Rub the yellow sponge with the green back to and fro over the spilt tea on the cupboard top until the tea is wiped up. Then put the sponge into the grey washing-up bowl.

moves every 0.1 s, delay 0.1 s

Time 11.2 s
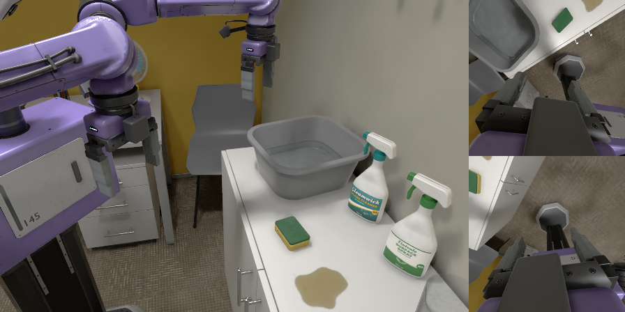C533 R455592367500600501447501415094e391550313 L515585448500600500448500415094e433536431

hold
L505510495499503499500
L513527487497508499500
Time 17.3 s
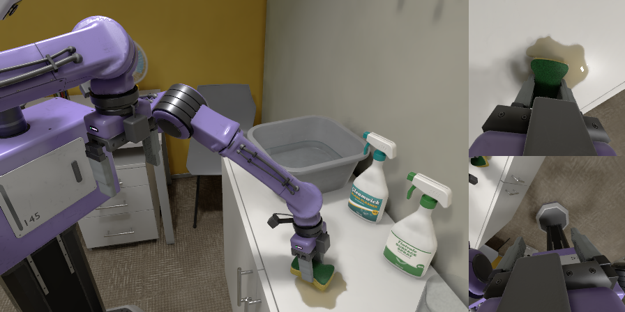C533 R455592367500600501447501415094e391550313 L547681382518597486438501421047e470578403

L472502464e490492495
L479502472e494495497
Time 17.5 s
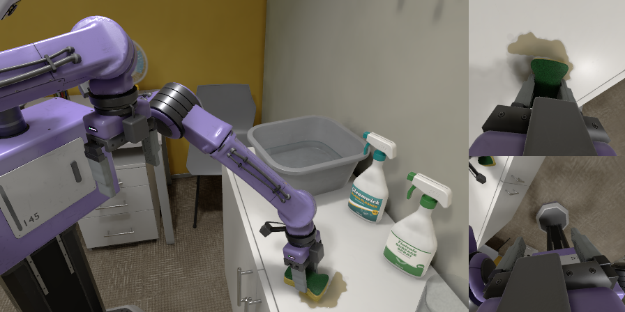C533 R455592367500600501447501415094e391550313 L542681375518597486438501421047e468576402

L493502488e501498502
L508502504
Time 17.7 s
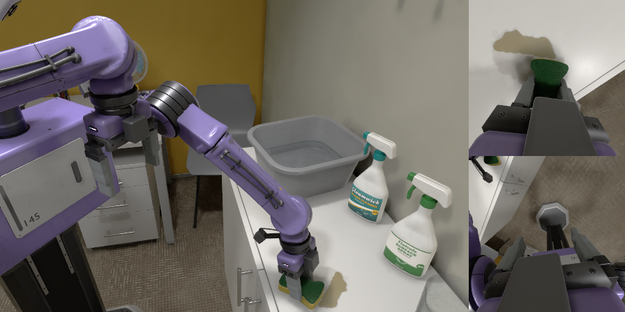C533 R455592367500600500447501415094e391550313 L539681372518597486438501421047e467575402

L522502521
L532502533
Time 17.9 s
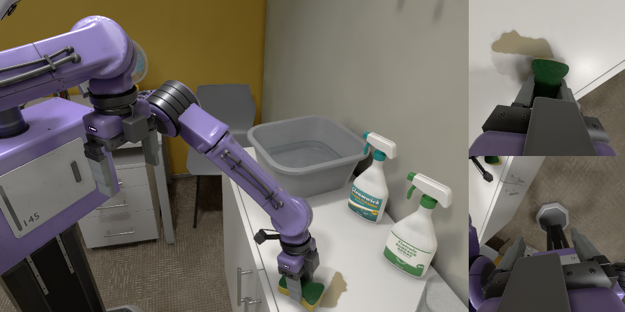C533 R454592367500600501447501415094e391550313 L542681374518597486438500422047e470576404

L537502540
L538503542
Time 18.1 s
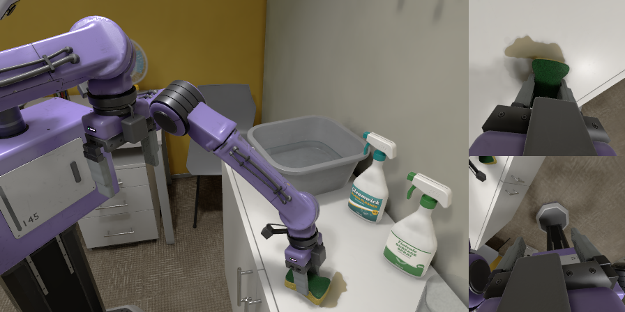C533 R455592367500600501447501415094e391550313 L548681380518597486438500422047e474577408

L533502537
L527502528
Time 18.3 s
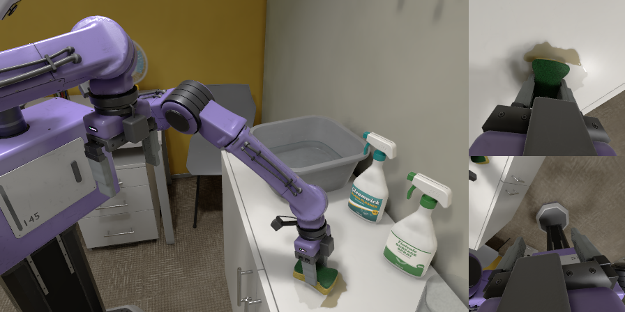C533 R455592367500600501448501415094e391550313 L554681386518597486438500422047e478579412

L513502510
L499502492
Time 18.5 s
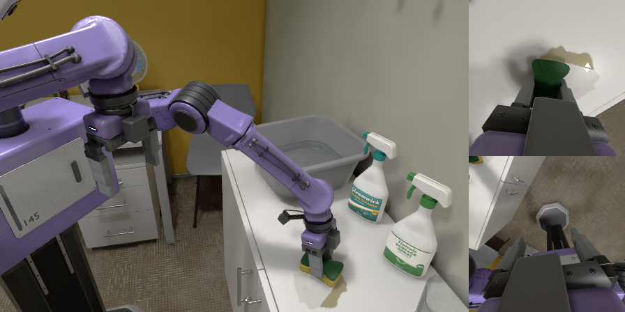C533 R455592367500600501448501415094e391550313 L557681389518597486438500422047e480580414

L485502474
L476502462
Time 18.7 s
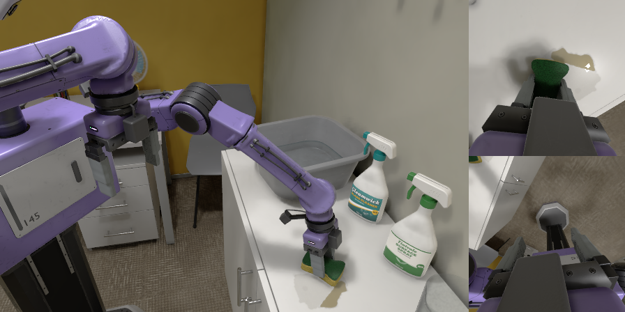C533 R455592367500600500448500415094e392550313 L556681387518597486438500421047e479580412

L470502455e479498472
L469502454
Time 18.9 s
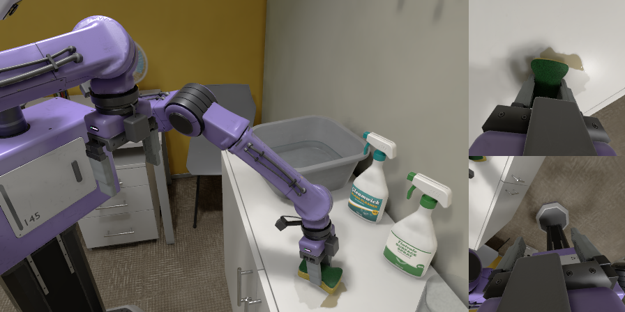C533 R455592367500600500448500415094e392550313 L551681379518597486438500421047e475580408

L473502459
L480502468
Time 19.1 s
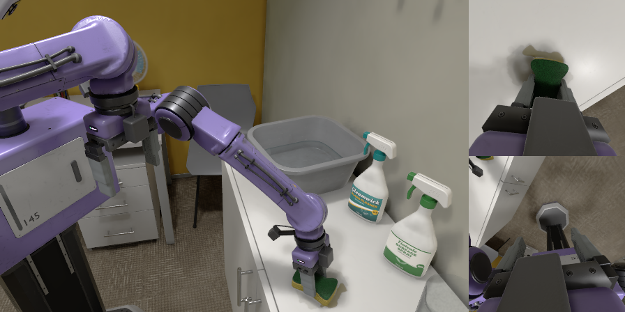C533 R455592367500600501447501415094e392550313 L546681372518597486438501421047e472579404

L495502486e500502499
L509502504e511504510
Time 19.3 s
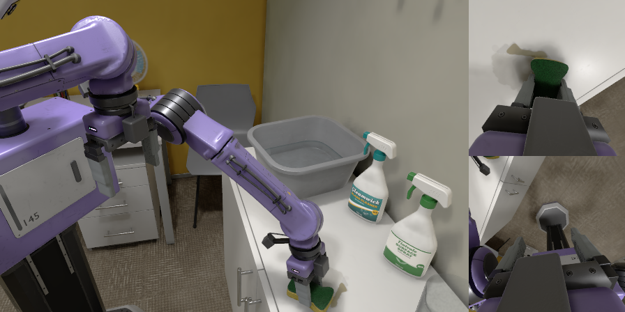C533 R455592367500600501447501415094e391550313 L544681368518597487438501422047e470580402

L524502522
L534502534
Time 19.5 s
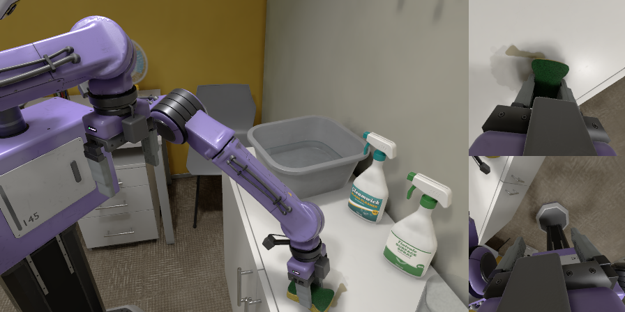C533 R454592367500600501447501415094e391550313 L547681370518597486438500422047e473580405

L539502542
L539503543
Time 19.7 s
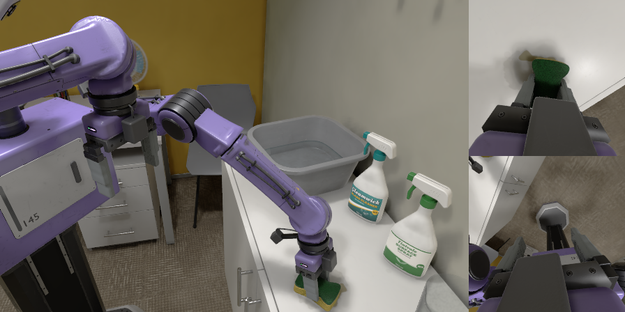C533 R455592367500600501447501415094e391550313 L553681376518597486438500422047e477582409

L535502539
L528502529
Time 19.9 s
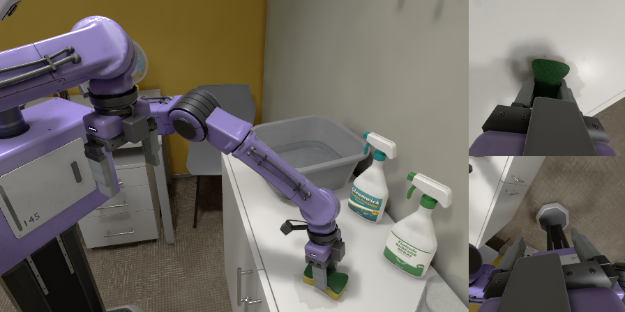C533 R455592367500600501447501415094e391550313 L559681383518597486438500422047e481585413

L514502511
L499503492
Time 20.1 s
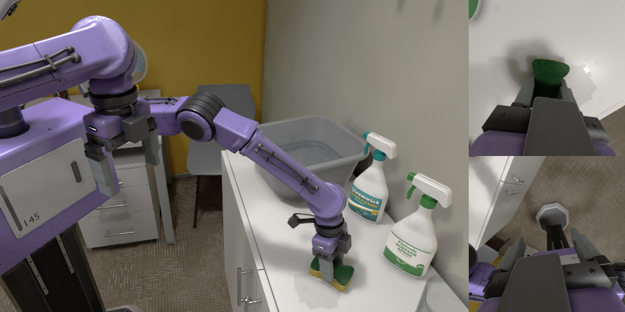C533 R455592367500600501448501415094e391550313 L563681386517597486438500422047e483587415

L485502474
L476502461
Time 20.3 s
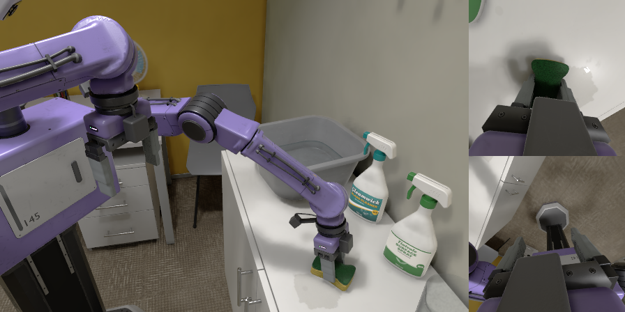C533 R455592367500600500448500415094e391550313 L561681383518597486438500421047e482586414

L470502454
L469502453
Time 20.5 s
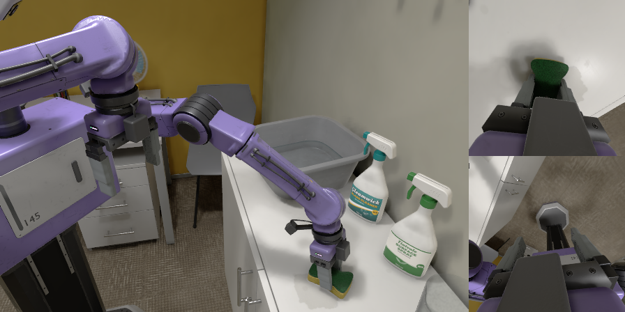C533 R455592367500600500448500415094e392550313 L557681376518597486438500421047e479585410

L473502459
L480502468
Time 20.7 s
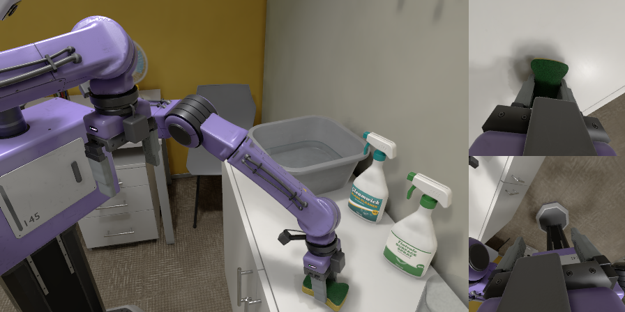C533 R455592367500600501447501415094e391550313 L552681368518597486438501421047e476585406

L493502487e495504491
L507503505
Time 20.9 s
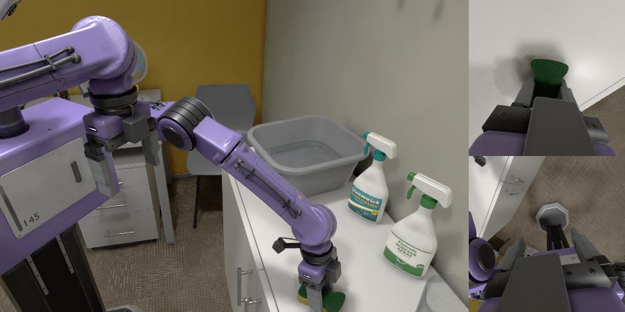C533 R455592367500600501447501415094e391550313 L550681365518597486438501422047e474585404

L520502524
L530502536
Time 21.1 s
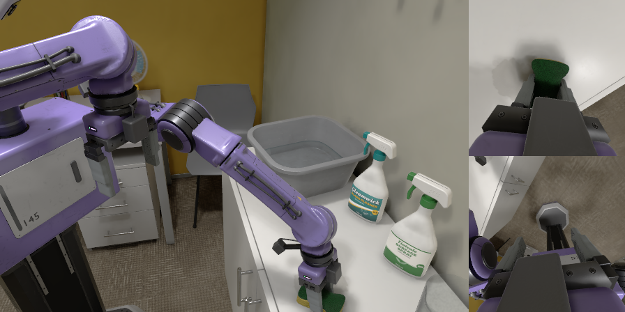C533 R454592367500600501447501415094e391550313 L552681367518597486438500422047e476586405

L535502543
L536503544
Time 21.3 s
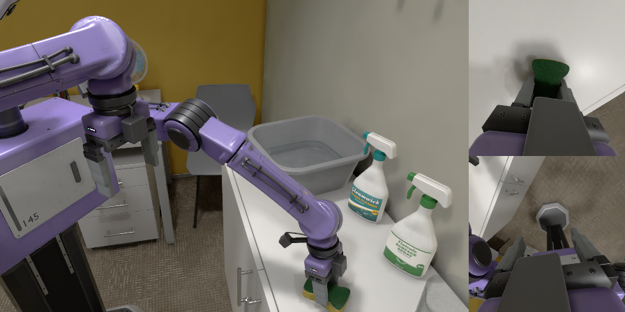C533 R455592367500600501447501415094e391550313 L557680373518597486438500422047e479588409

L532503539
L525502532
